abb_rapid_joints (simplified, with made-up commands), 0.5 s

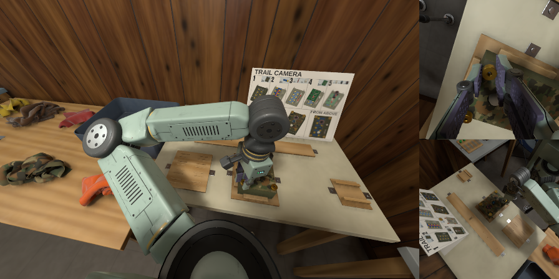R joints -58 96 59 144 61 102 156, 465 -65 82, 0 0 -100, 92 39 0, 18. Torso joints 619. Base. Camera 236 12 490, 69 10 -71, 15 -99 0
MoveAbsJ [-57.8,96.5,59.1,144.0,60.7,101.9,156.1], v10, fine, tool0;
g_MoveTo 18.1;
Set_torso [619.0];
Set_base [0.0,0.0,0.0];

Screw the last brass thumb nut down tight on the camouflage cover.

MoveAbsJ [-61.0,101.4,60.7,144.2,59.5,96.7,135.4], v40, fine, tool0;
g_MoveTo 33.1;
Set_torso [620.4];
